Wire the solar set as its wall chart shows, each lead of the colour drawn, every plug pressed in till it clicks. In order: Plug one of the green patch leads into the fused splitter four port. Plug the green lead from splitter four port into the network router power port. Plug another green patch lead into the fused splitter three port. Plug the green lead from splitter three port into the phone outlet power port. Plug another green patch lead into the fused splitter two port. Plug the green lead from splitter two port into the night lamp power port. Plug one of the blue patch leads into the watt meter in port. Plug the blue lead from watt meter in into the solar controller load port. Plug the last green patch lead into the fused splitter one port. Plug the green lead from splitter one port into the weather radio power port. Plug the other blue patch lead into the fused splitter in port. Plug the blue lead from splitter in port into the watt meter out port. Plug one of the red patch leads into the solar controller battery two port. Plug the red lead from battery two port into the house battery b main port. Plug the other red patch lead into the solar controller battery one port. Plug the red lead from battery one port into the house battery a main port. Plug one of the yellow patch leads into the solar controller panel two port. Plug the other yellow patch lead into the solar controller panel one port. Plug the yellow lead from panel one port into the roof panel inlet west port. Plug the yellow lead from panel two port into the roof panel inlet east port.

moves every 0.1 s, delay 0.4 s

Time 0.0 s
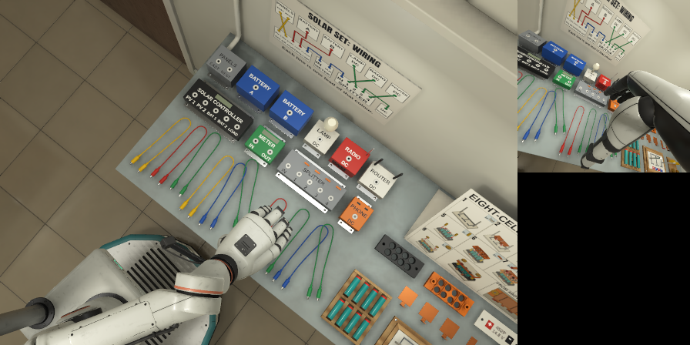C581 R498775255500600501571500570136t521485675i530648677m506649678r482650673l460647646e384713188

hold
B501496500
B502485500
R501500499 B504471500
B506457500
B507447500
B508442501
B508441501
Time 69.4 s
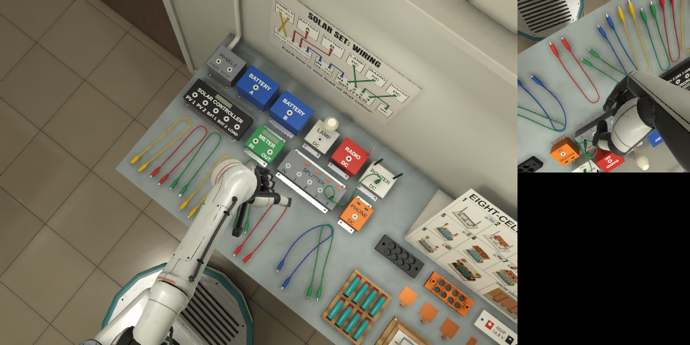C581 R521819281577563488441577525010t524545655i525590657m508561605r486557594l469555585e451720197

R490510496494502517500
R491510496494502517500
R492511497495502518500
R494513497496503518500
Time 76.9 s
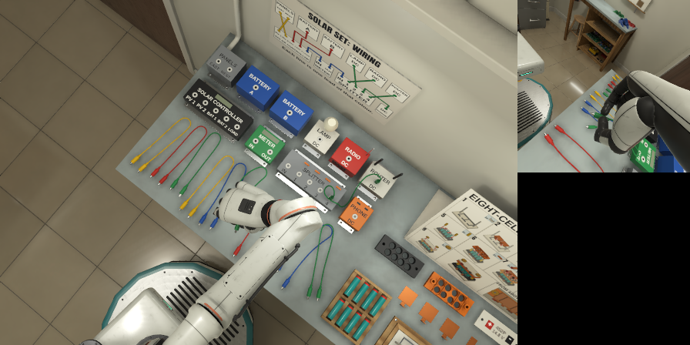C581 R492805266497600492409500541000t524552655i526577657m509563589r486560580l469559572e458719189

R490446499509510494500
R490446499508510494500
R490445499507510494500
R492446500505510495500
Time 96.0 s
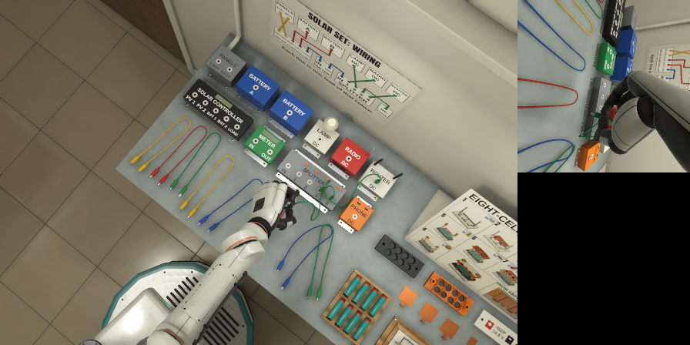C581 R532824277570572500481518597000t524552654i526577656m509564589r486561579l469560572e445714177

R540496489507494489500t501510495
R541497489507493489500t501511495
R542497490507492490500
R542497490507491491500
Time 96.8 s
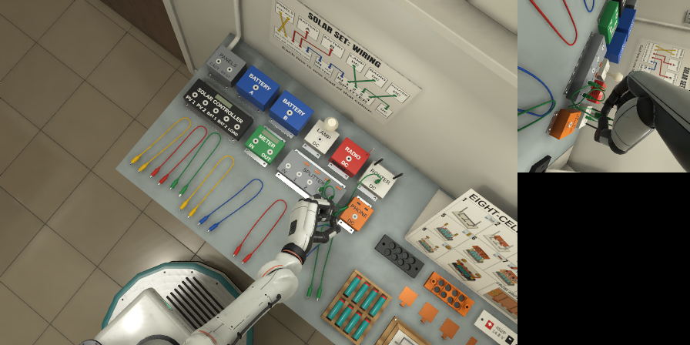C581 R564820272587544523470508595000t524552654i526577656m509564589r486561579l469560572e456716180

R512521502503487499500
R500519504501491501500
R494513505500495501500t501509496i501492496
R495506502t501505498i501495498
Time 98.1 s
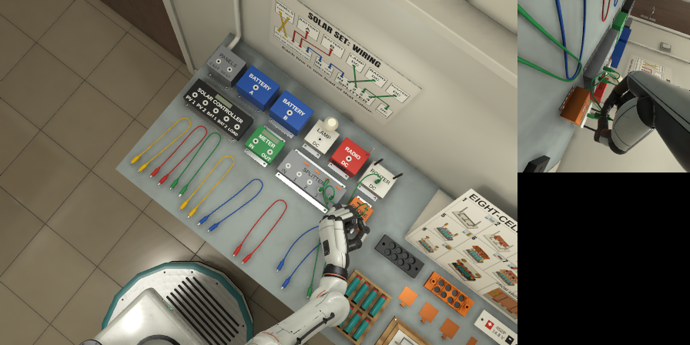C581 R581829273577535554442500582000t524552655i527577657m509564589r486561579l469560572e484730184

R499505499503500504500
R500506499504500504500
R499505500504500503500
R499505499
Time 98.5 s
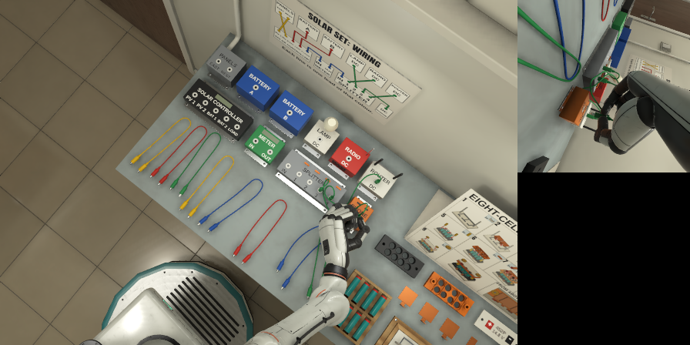C581 R581829273577535554442500582000t524552655i527577657m509564589r486561579l469560572e484730184

R499504499
R499504500
R499504500
R499504500
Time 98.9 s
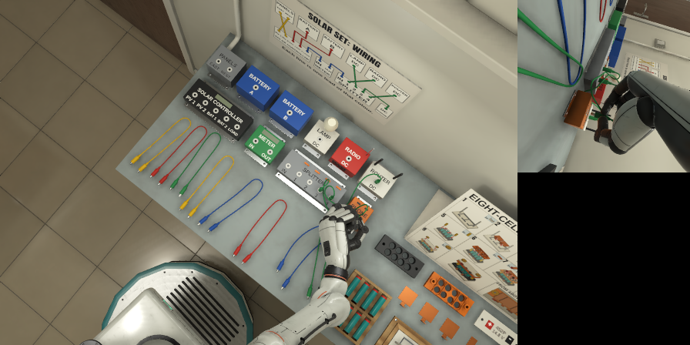C581 R580832273575536556443492582000t524552655i527577657m509564589r486561579l469560572e487732185

R499503499
Rt501506497
Rt501508497i501493497
Rt501509496i501492496
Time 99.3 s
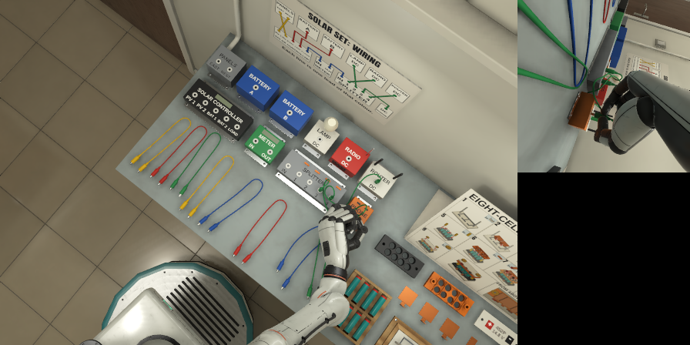C581 R581834273575536556443492582000t524552655i527577657m509564589r486561579l469560572e488733185

Rt502510496i502491496
Rt502513494i502488493m500499501
R500502499501500501500t503520490i503482489m500499502r500500501l501499501
R500504499t503523488i504479487m500500501
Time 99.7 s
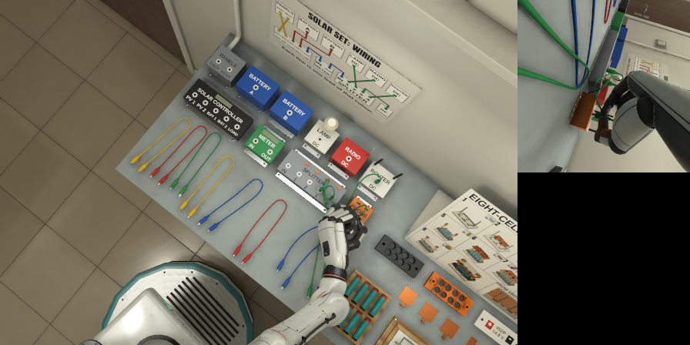C581 R580834273575536556443492582000t524552655i526577657m509564589r486561579l469560572e488733185

R499507499500500501500t504523488r499500500
R499510498500500501500m500500499l500500499
R499512498i504478486r500500499
R499513499
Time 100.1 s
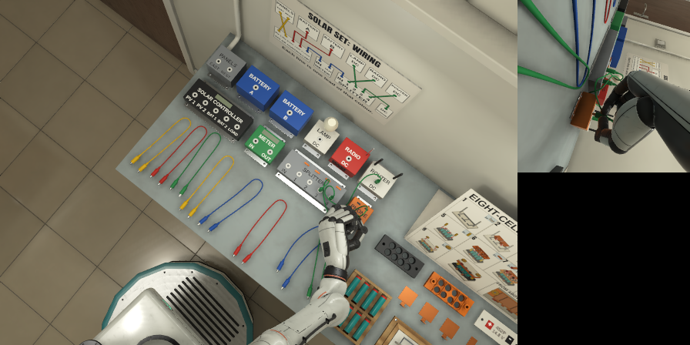C581 R581834273574536556443491582000t524553655i527577657m509563590r486561580l469559573e489734185

R499510499
R498508499
R498504500
R498500501
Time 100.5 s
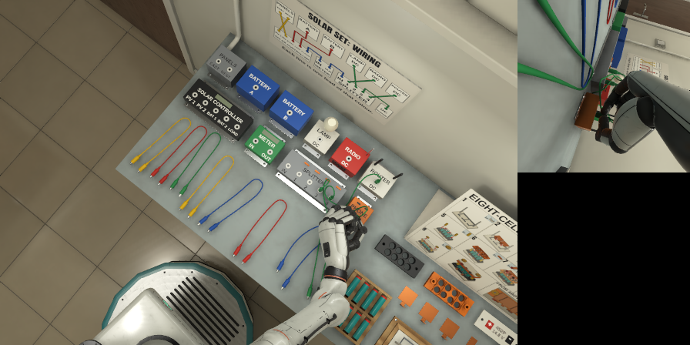C581 R581837273574536556443491581000t523554655i526577657m509564589r486561580l469559572e490735186

R498500501
hold
hold
Rt504520489i504481488m500500501r500500501l500500501
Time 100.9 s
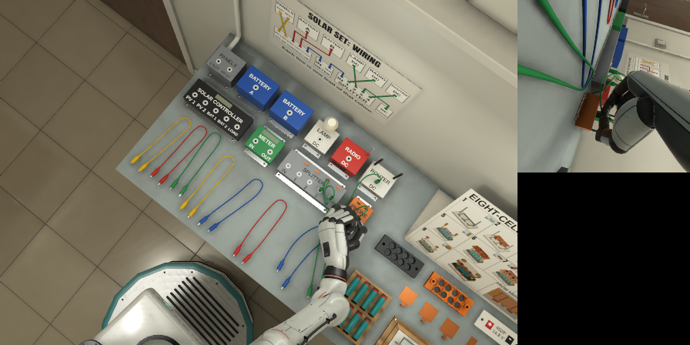C581 R581837273574537556443491582000t523554655i526577657m509564589r486561580l469559572e490735186

Rt503509494i502493493m500497505r500499502l501498505
Rt502496499i500506498m500497510r500497509l502497509
Rt501491500i498511500m499499513r500498507l501498506
Rt501490502i498512501m499501510
Rt500493501i499507501m500502505r500500503l500500502
Rt500498500i500501500m500501502
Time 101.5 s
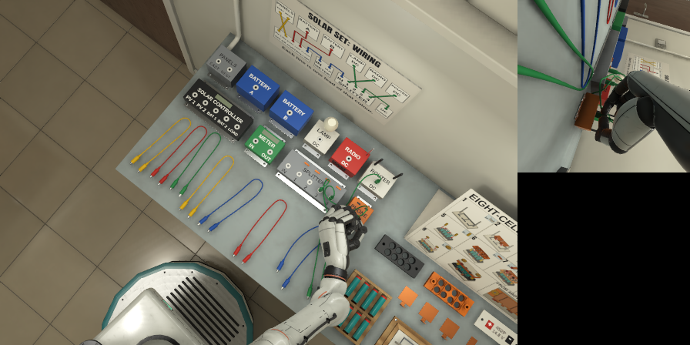C581 R581836273574537556443491582000t523553654i526578656m510561593r486560582l469557575e490735186

Rr500500503l501500502
Rt500501500r500500503l501500503
hold
Rr500499502
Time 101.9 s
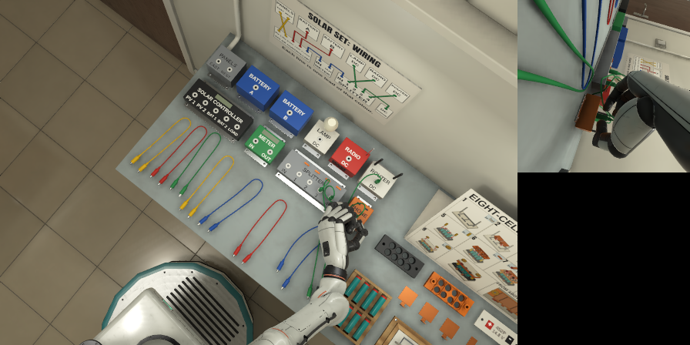C581 R581837273574537556443491582011t524544655i525590657m509562604r486558589l469556581e490735186

R499499499
R498497498
R496495497
R494492496
R492488494
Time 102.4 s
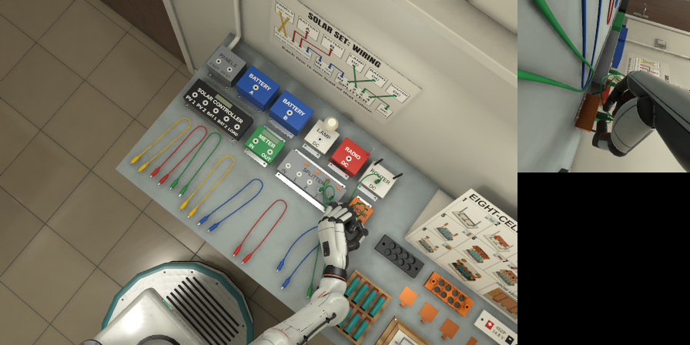C581 R581837273574537556443491582010t524544655i525589657m509562605r486558593l470556584e490735186

R492481494501499500500
R494475495502498500500
R496473493503496502500
R495476489503492506500
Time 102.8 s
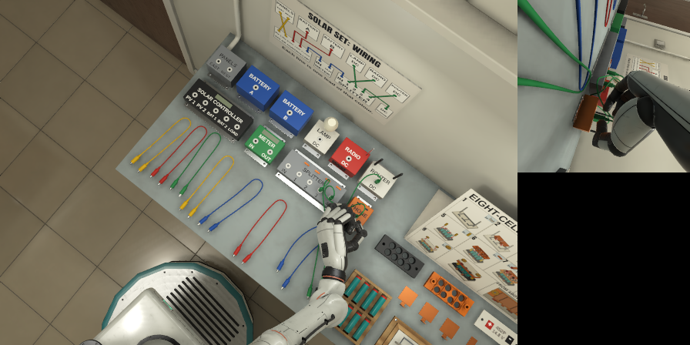C581 R579835272574537556443491582010t524544655i525589657m509562605r486557594l470556585e488733185

R493482483503490510500
R491488479501489512500
R489494478499488512500
R489497478497488513500
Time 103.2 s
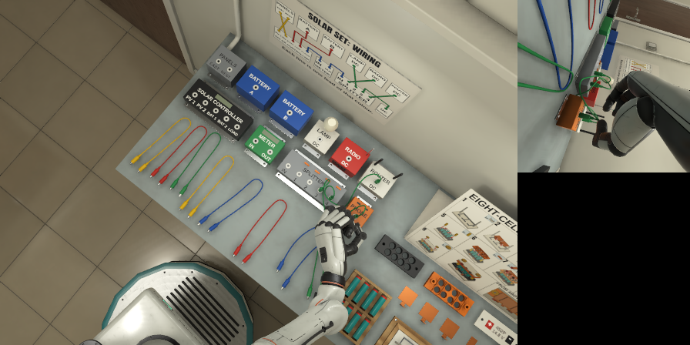C581 R576826270572536559440488579010t524544655i525589657m509562605r486557594l470556585e483729182

R489499478495488513500
R489500478493488512500
R489501480491487511500
R491500481489488510500
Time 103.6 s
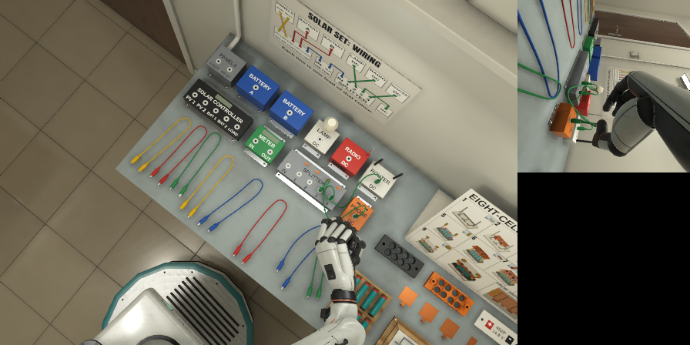C581 R572821262555545570431477569010t524544655i525589657m509562605r486557594l470556585e485729177

R491501483488488509500
R491501485488489508500
R491502486487490507500
R492501487485490506500
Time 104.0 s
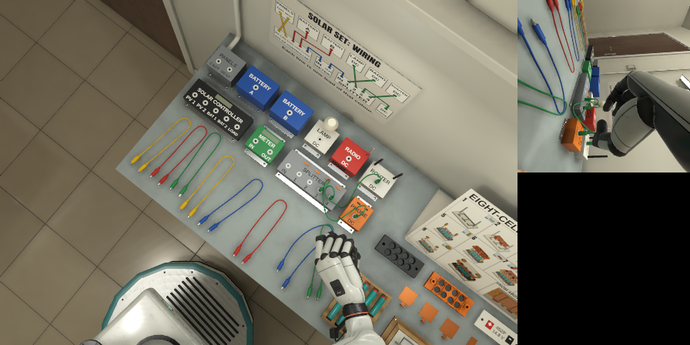C581 R566821253533560573424470558010t524544655i525589657m509562605r486557594l470556585e489731174

R492501487485490506500
R492502488484491505500
R492503489484491504500
R492503491484491504500
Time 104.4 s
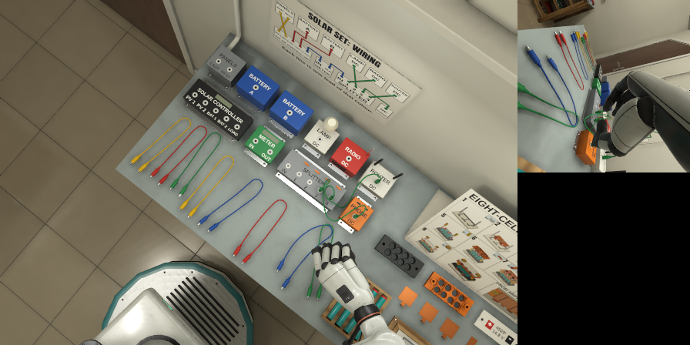C581 R561823246514575565419471551010t524544655i525589657m509562605r486557594l470556585e492734175

R492504492484492504500
R492504492483493503500
R492505492483493502500
R493506493483493502500
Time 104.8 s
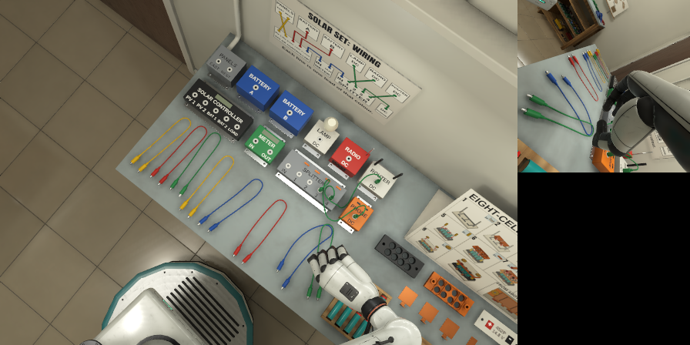C581 R557824240500588547414476545010t524544655i525589657m509562605r486557594l470556585e495737178

R494508495483494502500
R494509496482494501500
R494509496483494500500
R495509497483494500500
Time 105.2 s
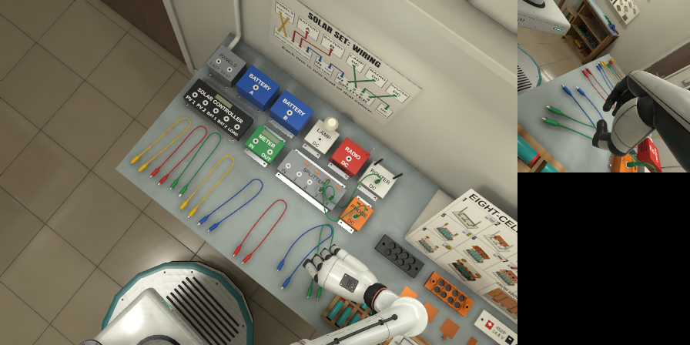C581 R554827235492597523410483540010t524544655i525589657m509562605r486557594l470556585e497740183

R495511498483494500500
R495512499483494499500
R494513498484495500500
R494514497487496501500
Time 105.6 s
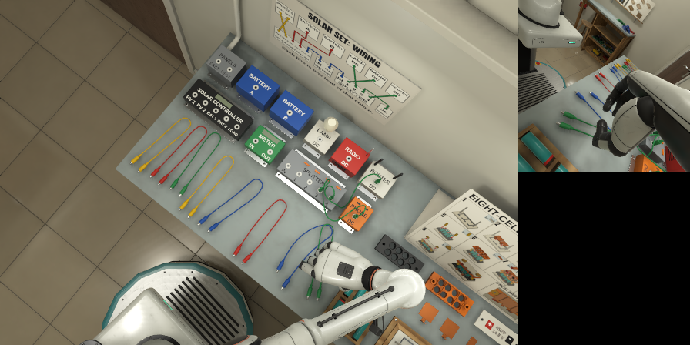C581 R551831232489599497407491535010t524544655i525589657m509562605r486557594l470556585e499745190

R496511496492497501500
R498505498
hold
hold
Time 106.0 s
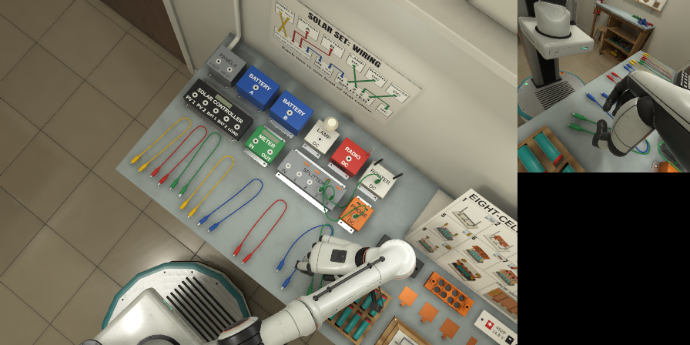C581 R549837229490595471404499528010t524544655i525589657m509562605r486557594l470556585e500751198

hold
R497500492500497500500
R494501483500494500500
R491502477500493500500
R490502473500494500500
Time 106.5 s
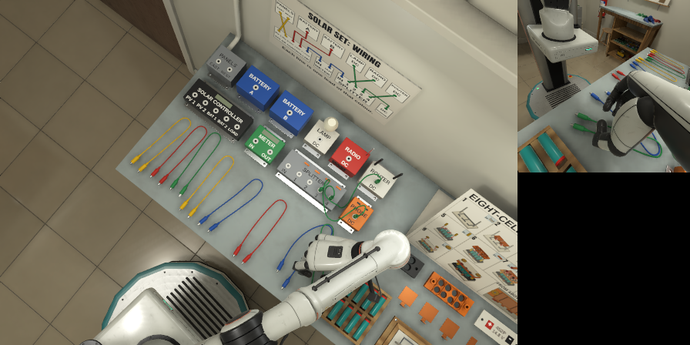C581 R549840228490593464403500526010t524544655i525589657m509562605r486557594l470556585e501754200

R490504470500494500500
R490506469500493500500
R491509474500493500500
R493512481500494500500
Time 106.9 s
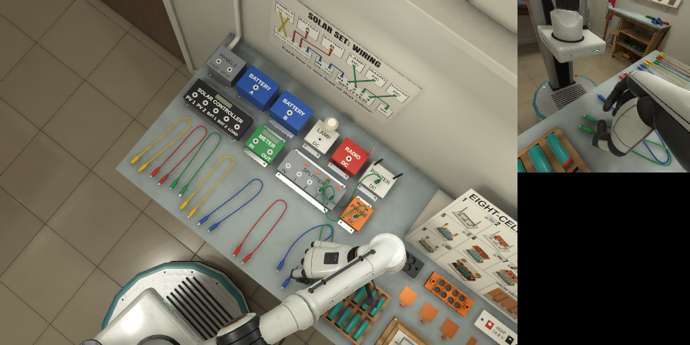C581 R547841222493593463402500519010t524544655i525589657m509562605r486557594l470556585e499750199

R496514490500496500500
R498513497
R500507505
R502502510
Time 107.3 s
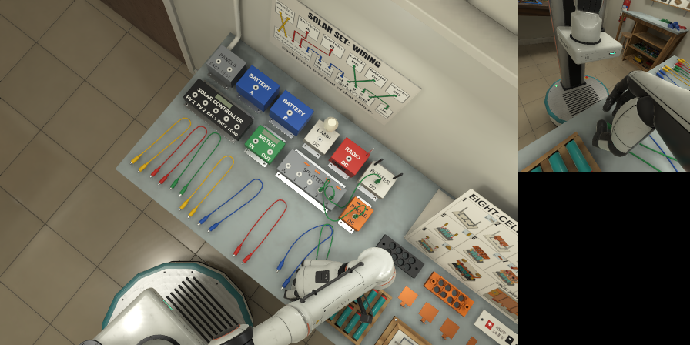C581 R543844210497593463400500509010t524544655i525589657m509562605r486557594l470556585e495743194

R503500512
R503500512
R503500512
R503500513
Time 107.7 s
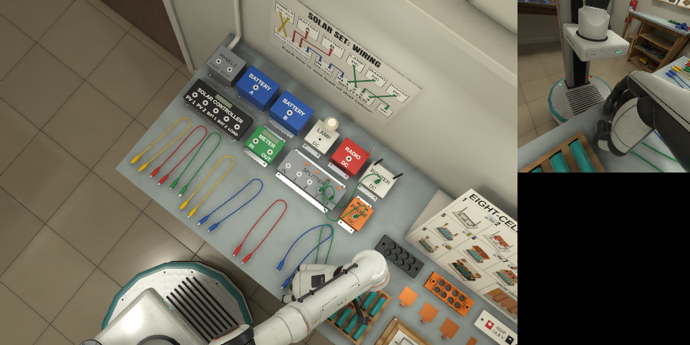C581 R542849208498593463400500506010t524544655i525589657m509562605r486557594l470556585e496744195

R502500512
R502500511
R501502507
R500503502
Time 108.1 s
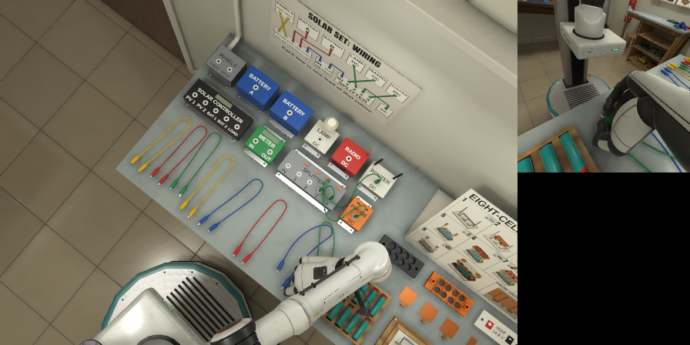C581 R544849214498593463400500506010t524544655i525589657m509562605r486557594l470556585e497747197

hold
Rt498500500
Rt498500500
hold
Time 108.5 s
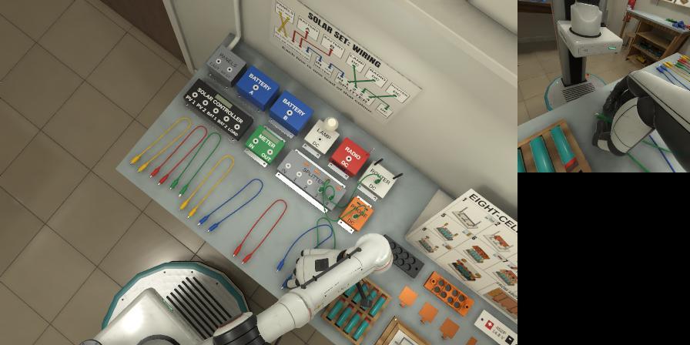C581 R545850218498593462400500506010t526545655i525589657m509562605r486557594l470556585e498750200

Rt499499500
hold
hold
hold
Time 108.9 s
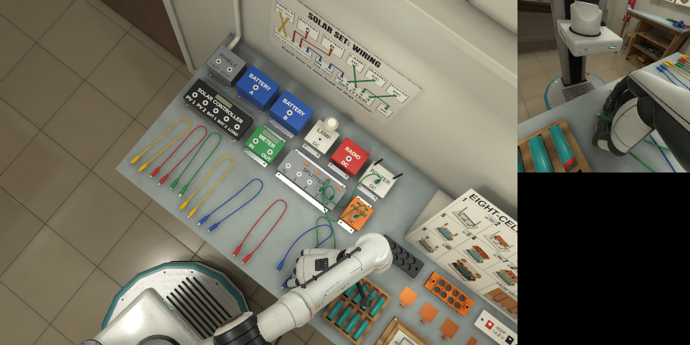C581 R545850218498593463400500506009t524545654i525589656m509562605r486557594l470556585e498750200

Rt500502500i500497500
Rt500505500i500495500
hold
Ri500495500
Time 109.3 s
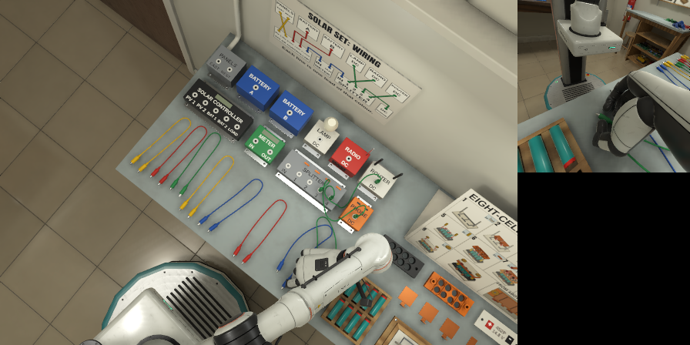C581 R545850218498593463400500506010t524544654i525589656m509562605r486557594l470556585e498750200

Rt500502500i500495500
Rt500502500i500495500
Rt500503500i500495500
Rt500503500i500495500
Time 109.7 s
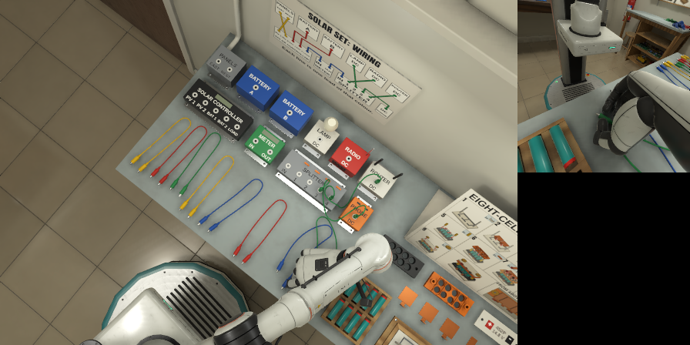C581 R545851218498593463400500505004t524549654i525585656m509562605r486557594l470556585e498750200

Rt500501499i500498498
Rt501505497i501495496m500500497r500500497l500500497
Rt502509495i502491494m500500495r500500496l501500496
Rt502509496r500500496
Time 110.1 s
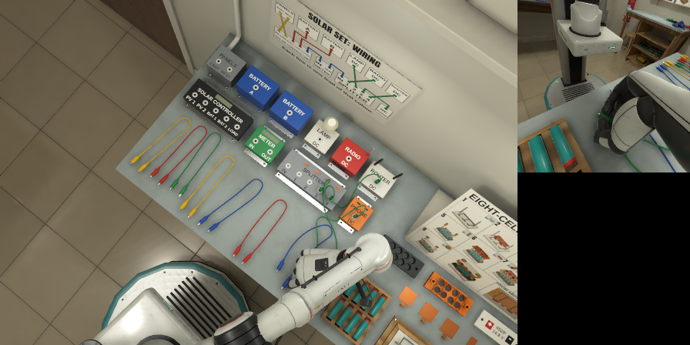C581 R545850218498593463400500505000t524551654i526580657m509562605r486557594l470556585e498750200

Rt501508497i501493497m500500495r500500496l501501496
R498499494t501504499i501496499m500500496r500500496
R496498489i500497499m500500496r500501496l501501497
R496497486t501503499m500500496r500501496l500501497
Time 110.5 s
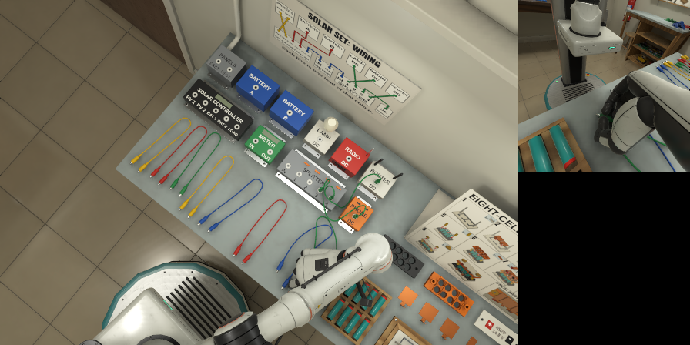C581 R545851218498593463400500506000t524552653i526578655m509562602r486557591l470556582e498750200

R496497487m500500496r499501496l500501497
R497498492t501504499i501496499m500500496r499501496l500501497
Rm500501496l500501497
hold
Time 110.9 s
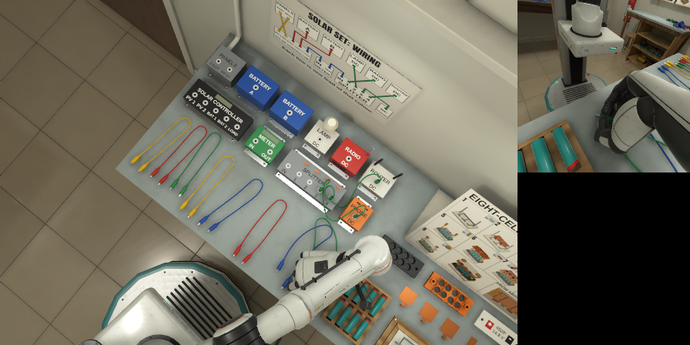C581 R545850216498593463400500506000t524552654i526578656m509562596r486557586l470557578e498748199

Rt500505498m500502498r500502499l500501499
Rt500504499m500501499
Rt500501500i500499500m500500501r499500500
Rt500499500i500501500m500499501r500499501l500499501
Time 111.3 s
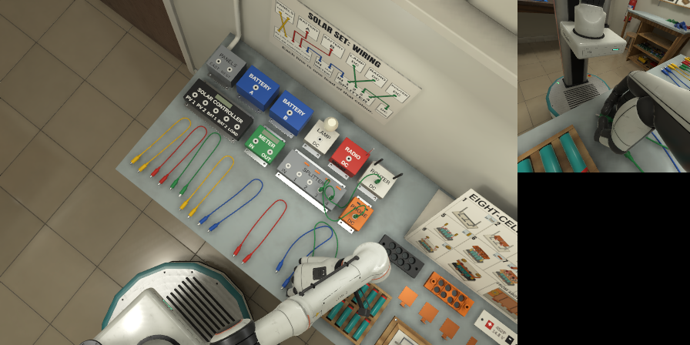C581 R544850213498593463400500506000t525552654i527577656m509563591r486558581l469559574e497746197

Rt501498500
Rt501498499i500502499
Rt500497500i499503500l501500500
Rt500495500i499507500m500499503r500499502l501499502
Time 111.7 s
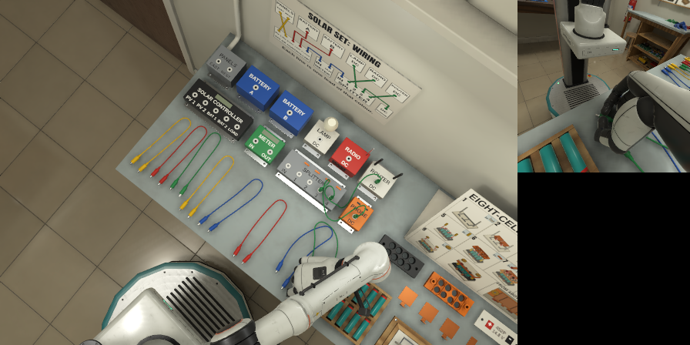C581 R544850213498593463400500506000t524552655i527578657m509564589r486559580l469560573e497746197

Rt500494500i499509500m500499508r500500505
Rt500496500m500500509r500499505l501498508
Rm500500509
Rm500500507r500500503l500500504
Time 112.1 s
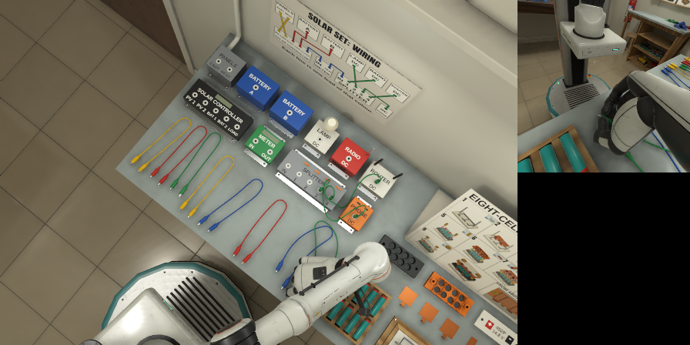C581 R544850213498593463400500506001t525550654i526580656m509563590r486559581l469559574e497746197

Rr500500503l500500503
Rm499500502r500500503
R500499500r500500503
R500499501m500500501r500500503l501499501
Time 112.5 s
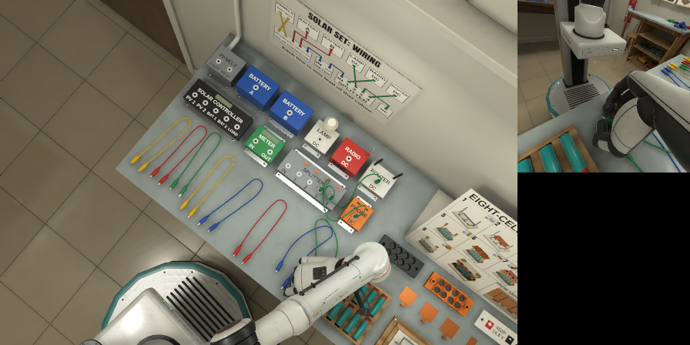C581 R544850213498593463400500506010t525544654i525589656m509562600r486557587l470556581e497746197

R500499503r500500503
R500499504
R501499505
R501500505
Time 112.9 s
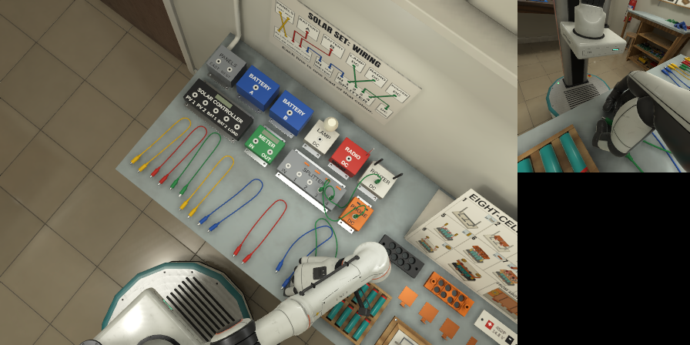C581 R544850213498593463400500505010t524544654i525589656m509562605r486557591l469556584e497746197

R500501503
R499502500
hold
hold
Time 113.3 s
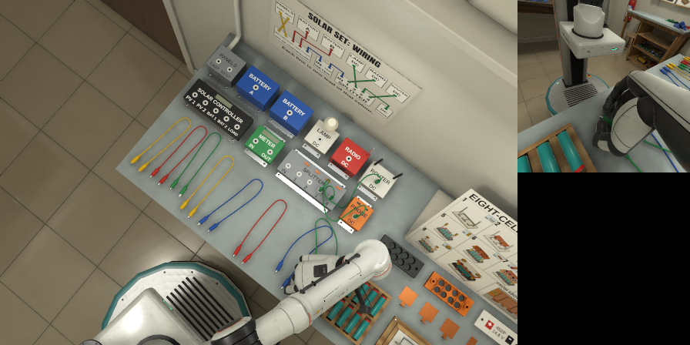C581 R544850214498593463400500506010t524544654i525589656m509562605r486557593l470555584e497747198

hold
hold
Rt500505500i500495500
hold
